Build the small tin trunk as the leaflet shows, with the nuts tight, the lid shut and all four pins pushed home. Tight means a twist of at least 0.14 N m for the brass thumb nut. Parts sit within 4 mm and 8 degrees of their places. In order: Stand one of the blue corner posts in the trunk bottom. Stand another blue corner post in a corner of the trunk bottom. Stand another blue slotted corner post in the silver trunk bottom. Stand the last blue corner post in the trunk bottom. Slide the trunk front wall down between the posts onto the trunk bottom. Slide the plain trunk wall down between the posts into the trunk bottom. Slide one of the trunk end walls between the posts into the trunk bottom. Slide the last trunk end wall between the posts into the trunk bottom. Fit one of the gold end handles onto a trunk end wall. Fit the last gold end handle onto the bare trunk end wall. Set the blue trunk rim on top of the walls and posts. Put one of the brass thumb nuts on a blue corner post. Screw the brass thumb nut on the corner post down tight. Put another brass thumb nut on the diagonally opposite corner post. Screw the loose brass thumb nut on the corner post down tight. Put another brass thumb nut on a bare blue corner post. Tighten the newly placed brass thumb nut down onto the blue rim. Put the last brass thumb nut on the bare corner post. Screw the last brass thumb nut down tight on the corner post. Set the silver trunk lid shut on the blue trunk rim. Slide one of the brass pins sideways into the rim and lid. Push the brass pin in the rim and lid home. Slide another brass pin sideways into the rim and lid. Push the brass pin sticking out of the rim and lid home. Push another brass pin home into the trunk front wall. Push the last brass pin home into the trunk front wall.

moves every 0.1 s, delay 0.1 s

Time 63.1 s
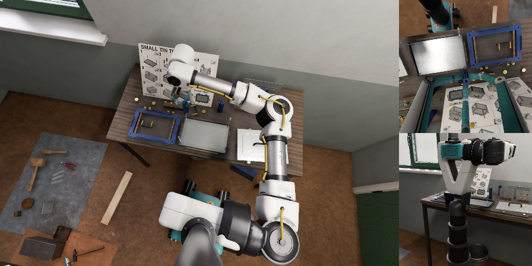C569 R481709371495600496435500576014t500487699i513507699m489507699e563648327

R499536499
R499538499500499500500
R499536499e501518499
R499529499e501513499
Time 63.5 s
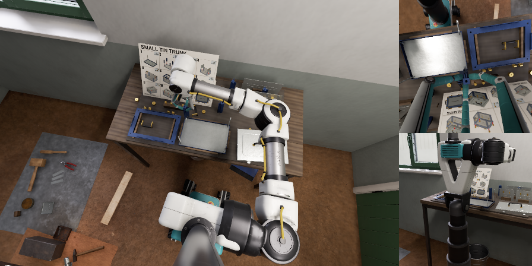C569 R481721371495600496435500576014t500487699i513507699m489507699e563655327

R499521499
R499511499
R499505499
hold
